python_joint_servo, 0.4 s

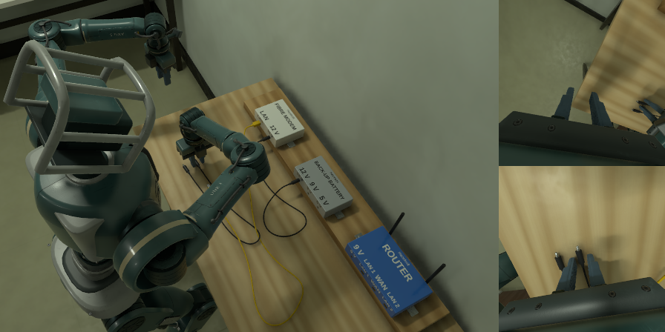R joints 87 -13 -113 78 -88 67 -172, 360 138 822, 0 0 -100, 99 -12 0, 21. L joints 98 75 -99 104 -88 89 -151, 420 397 960, -1 0 -100, 0 -100 0, 30. Torso joints 391. Base. Camera -56 -603 2033, 37 42 -83, 78 -63 3
right.servo_j([1.524, -0.227, -1.971, 1.363, -1.530, 1.176, -3.006])
right.gripper.move(0.021)
left.servo_j([1.713, 1.310, -1.732, 1.813, -1.539, 1.546, -2.638])
left.gripper.move(0.030)
torso.move(0.391)
base.move(0.000, 0.000, 0.000)

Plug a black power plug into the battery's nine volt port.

right.servo_j([1.504, -0.241, -1.984, 1.342, -1.540, 1.165, -2.955])
right.gripper.move(0.000)
